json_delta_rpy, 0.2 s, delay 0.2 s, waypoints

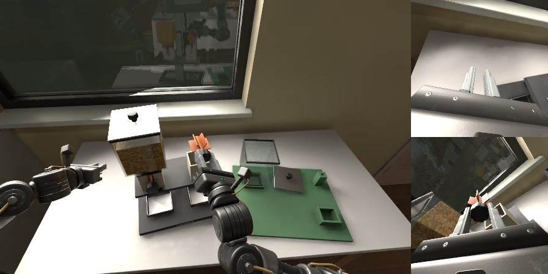R 524 47 306, 92 38 -2, 31 -78 -55, 37. L 553 440 171, 79 0 -62, 0 -100 0, 20. Base. Camera 132 9 758, 72 7 -69, 9 -100 0

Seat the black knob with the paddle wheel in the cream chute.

{"right": {"position": {"x": 2.2, "y": 5.2, "z": -22.0}, "rotation": {"roll": 0.6, "pitch": -0.8, "yaw": -1.9}, "grip": 0.25}, "left": {"position": {"x": 0.1, "y": -1.3, "z": 0.4}, "rotation": {"roll": 0.1, "pitch": 0.1, "yaw": 0.2}, "grip": 0.19}, "base": {"forward": -0.2, "left": 0.0, "turn_left": 0.0}}
